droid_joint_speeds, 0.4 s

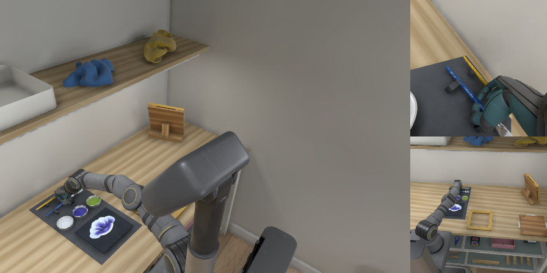R joints 23 83 45 39 -48 33 -1, 715 -46 4, 0 0 -100, 99 12 0, 1, tips 15 29 90, 15 48 91, 5 38 54. Torso joints 546. Base. Camera -180 433 1049, 38 -72 -58, -84 -53 10

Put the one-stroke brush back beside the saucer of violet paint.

[0.04, -0.14, 0.00, 0.11, 0.02, 0.05, 0.04, 1.00, 0.000, 0.000, 0.000, 0.000, 0.000, 0.000, 0.000, 0.000, 0.000, 0.000, 0.000, 0.000, 0.000]
